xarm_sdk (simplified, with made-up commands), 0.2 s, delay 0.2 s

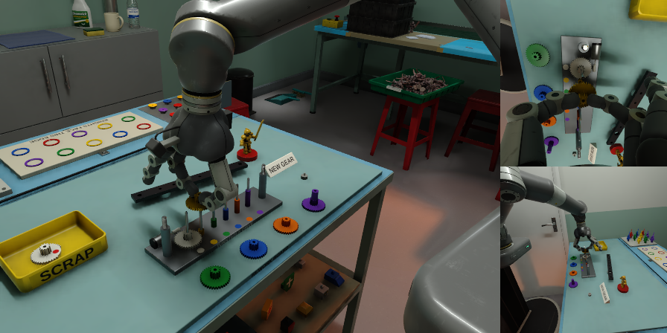R 543 173 102, 9 2 -100, 98 17 9, 10, tips 0 -18 158, 30 106 170, 0 15 160, -30 106 170. Base. Camera 34 471 493, 68 -55 -49, -62 -79 3
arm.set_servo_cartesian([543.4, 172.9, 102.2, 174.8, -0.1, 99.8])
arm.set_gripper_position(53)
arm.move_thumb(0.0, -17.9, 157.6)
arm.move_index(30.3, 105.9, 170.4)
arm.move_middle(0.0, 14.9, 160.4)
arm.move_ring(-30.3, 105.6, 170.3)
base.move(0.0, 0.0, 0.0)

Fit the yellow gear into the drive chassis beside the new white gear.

arm.set_servo_cartesian([543.6, 172.8, 86.3, 174.8, -0.1, 99.8])
arm.set_gripper_position(0)
arm.move_thumb(0.0, -15.6, 156.5)
arm.move_index(30.3, 105.0, 170.4)
arm.move_middle(0.0, 11.1, 158.9)
arm.move_ring(-30.3, 105.6, 170.6)
